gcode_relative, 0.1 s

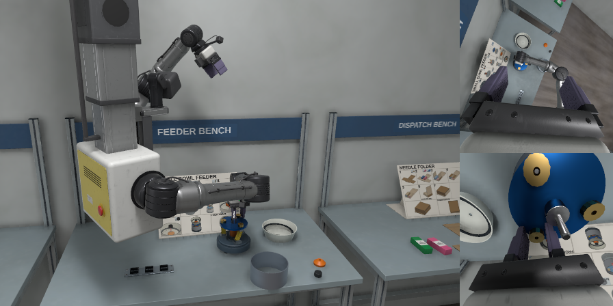R 568 6 142, 0 0 -100, -92 38 0, 31. L 470 45 803, 50 -32 -80, -27 -94 20, 94. Base. Camera -470 -1156 922, 62 73 -29, 77 -64 2

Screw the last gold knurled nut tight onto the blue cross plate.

T1 G91 G1 X0.0 Y-0.5 Z0.0 A0.2 B0.0 C12.1 S31.4
